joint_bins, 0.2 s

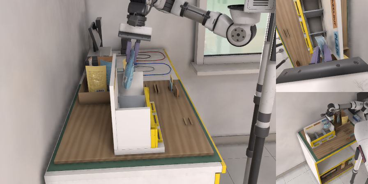R joints 11 108 -77 104 -77 86 -20, 598 375 230, 10 22 -97, 89 42 19, 13. Torso joints 627. Base. Camera 231 1289 527, 32 -86 -40, -94 -34 -3

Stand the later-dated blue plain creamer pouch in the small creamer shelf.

128 127 126 129 126 127 128 26 128 128 128 128
